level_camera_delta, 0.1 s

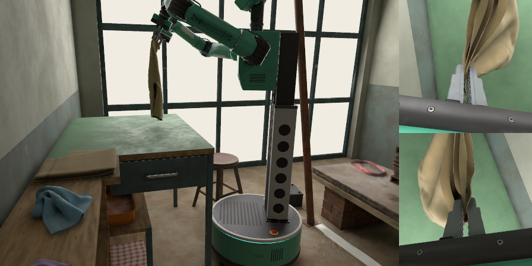R -270 -77 1906, -37 74 -56, -88 -47 -3, 8. L -260 -113 1769, -46 88 9, 89 46 3, 6. Base. Camera 1225, 0 25 97, 100 -1 0

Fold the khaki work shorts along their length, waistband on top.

R460501499498502503498 L458499499499501503498 B500500500
